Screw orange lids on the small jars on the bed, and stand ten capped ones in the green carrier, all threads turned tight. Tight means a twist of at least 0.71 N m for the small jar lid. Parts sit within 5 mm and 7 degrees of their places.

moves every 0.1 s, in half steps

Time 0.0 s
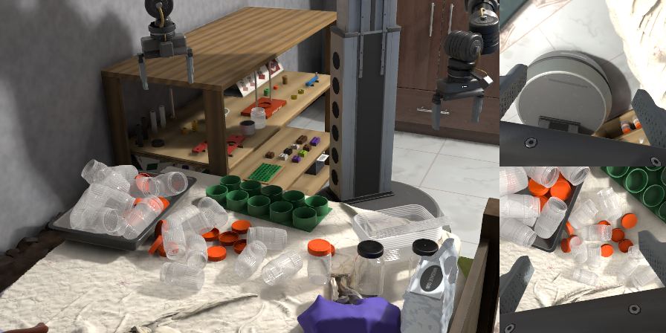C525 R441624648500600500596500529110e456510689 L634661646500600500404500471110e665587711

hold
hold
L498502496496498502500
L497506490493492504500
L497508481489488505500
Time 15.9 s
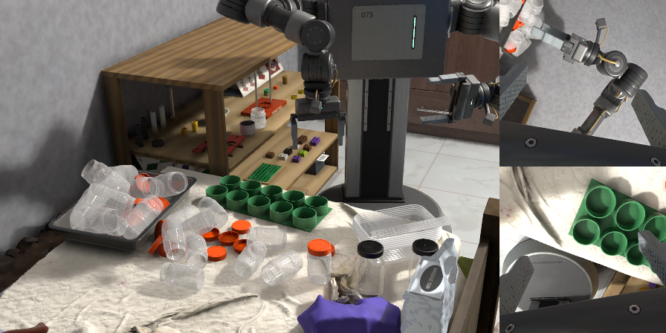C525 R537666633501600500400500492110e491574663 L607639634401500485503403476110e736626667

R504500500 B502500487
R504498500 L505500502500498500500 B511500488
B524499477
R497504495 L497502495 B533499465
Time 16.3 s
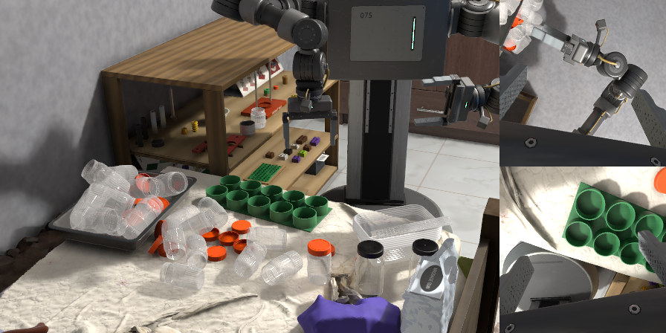C525 R531665631500600499400500498110e486574664 L601638629401500489503403476110e731626657

B530499468
B517500483
R505492506 L506496508
hold
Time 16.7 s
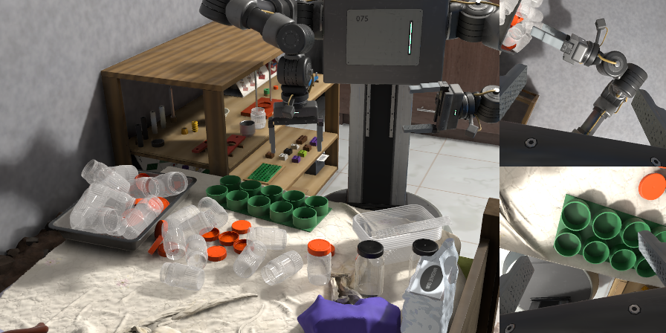C525 R524666628500600500400500502110e480574663 L594638622400500494501403476110e724627641

L504498503
hold
hold
hold
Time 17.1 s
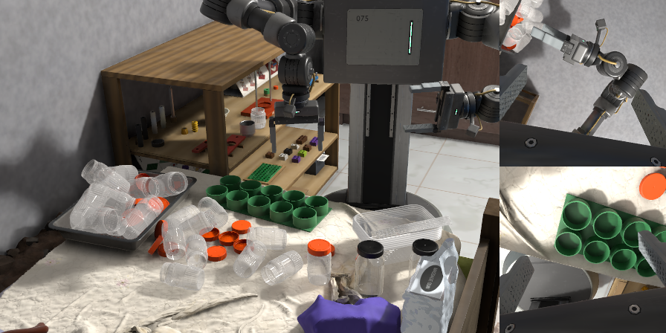C525 R525666627500600500400500502110e480574663 L594639622400500494501403476110e724626641

hold
hold
hold
R501504488498500501466
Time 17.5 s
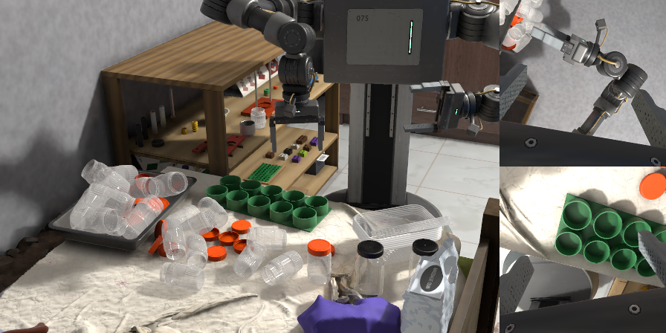C525 R525666627500600500400500502110e480574663 L594639622400500494501403476110e724626641

R504510473496500500500
R509522451494500501500
R511530429491500500500
R516540409489502501500
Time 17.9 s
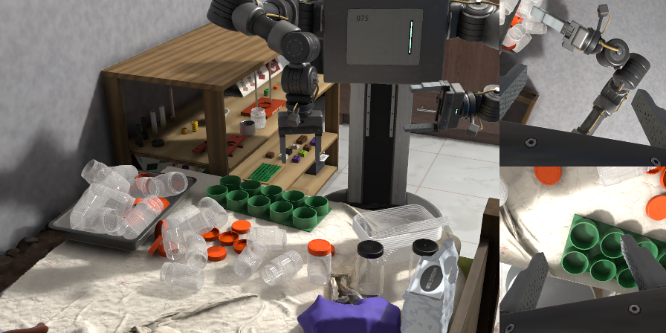C525 R527671616500600495400500502076e485577659 L594639622400500494501403476110e724626641

R516544395487502500500
R518546390487502500500
R517546388485502501500
R518544390485500501500e569544460
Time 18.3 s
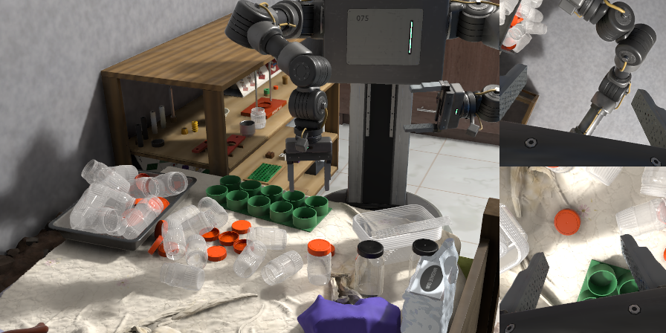C525 R530681593500599486400500504076e496587650 L594639622400500494501403476110e724626641

R516544391485500501500e574544464
R516542395485502501500
R514538405487502500500
R512528427488500499500
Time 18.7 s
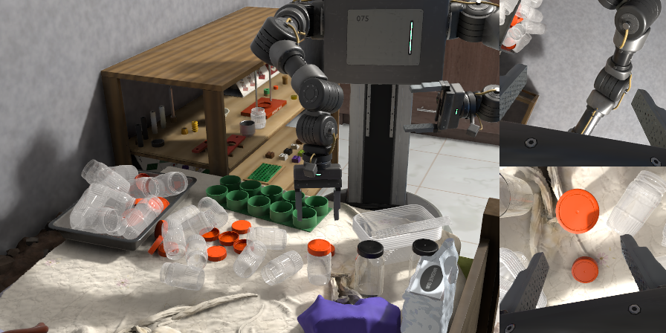C525 R534689573500598478400501504076e513597643 L594639622400500494501403476110e724627641

R509520451491500500500
R502510474
R502502490
hold
